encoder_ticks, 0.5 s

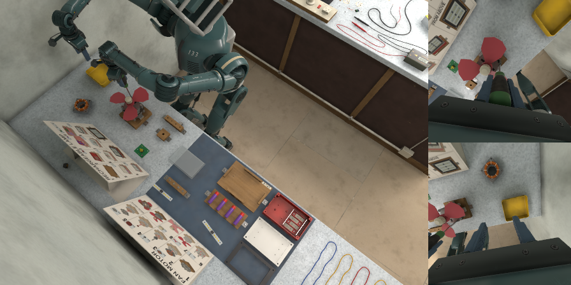R joints 131 53 -119 90 -66 95 22, 471 -323 295, 1 0 -100, 18 -98 0, 56. L joints 114 -6 -97 75 115 -87 29, 402 -116 249, 0 0 -100, -77 -64 0, 29. Torso joints 367. Base. Camera 599 780 1422, -25 -31 -92, -77 64 0
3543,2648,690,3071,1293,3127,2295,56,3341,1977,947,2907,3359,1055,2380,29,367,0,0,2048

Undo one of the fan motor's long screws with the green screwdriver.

3543,2647,690,3070,1293,3128,2294,56,3414,1969,857,2917,3456,1124,3128,1,366,0,0,2048
